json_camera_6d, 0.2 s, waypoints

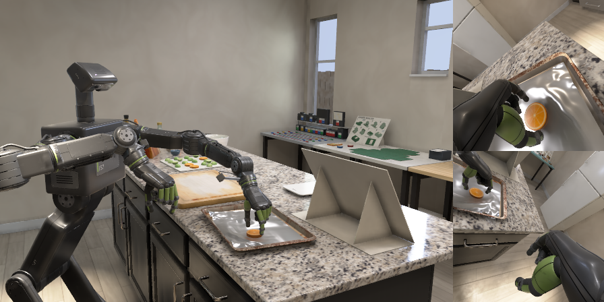R -184 165 1119, 0 98 18, 97 4 -22, 30, tips 15 15 125, 15 78 125, 7 44 74, -9 41 66, -21 39 60. L 97 262 1349, 0 98 18, -52 -15 84, 42, tips 15 -8 124, 15 -85 125, 6 -44 71, -10 -41 61, -21 -40 56. Base. Camera 534, 0 -98 -18
{"right": {"position": [-0.184, 0.165, 1.119], "rotation": [0.225, -0.174, 0.959, 0.974, 0.045, -0.220], "gripper": 0.030, "thumb": [0.015, 0.015, 0.125], "index": [0.015, 0.078, 0.125], "middle": [0.007, 0.044, 0.074], "ring": [-0.009, 0.041, 0.066], "little": [-0.021, 0.039, 0.060]}, "left": {"position": [0.097, 0.262, 1.349], "rotation": [-0.854, 0.092, -0.512, -0.520, -0.153, 0.840], "gripper": 0.042, "thumb": [0.015, -0.008, 0.124], "index": [0.015, -0.085, 0.125], "middle": [0.006, -0.044, 0.071], "ring": [-0.010, -0.041, 0.061], "little": [-0.021, -0.040, 0.056]}, "base": [0.000, 0.000, 0.000]}

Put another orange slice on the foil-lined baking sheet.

{"right": {"position": [-0.184, 0.164, 1.120], "rotation": [0.229, -0.173, 0.958, 0.973, 0.047, -0.224], "gripper": 0.030, "thumb": [0.016, 0.016, 0.125], "index": [0.015, 0.078, 0.125], "middle": [0.007, 0.044, 0.074], "ring": [-0.009, 0.041, 0.066], "little": [-0.021, 0.039, 0.059]}, "left": {"position": [0.097, 0.237, 1.344], "rotation": [-0.854, 0.092, -0.512, -0.521, -0.153, 0.840], "gripper": 0.042, "thumb": [0.015, -0.008, 0.124], "index": [0.015, -0.085, 0.125], "middle": [0.006, -0.043, 0.074], "ring": [-0.010, -0.041, 0.064], "little": [-0.021, -0.040, 0.058]}, "base": [0.000, 0.000, 0.000]}
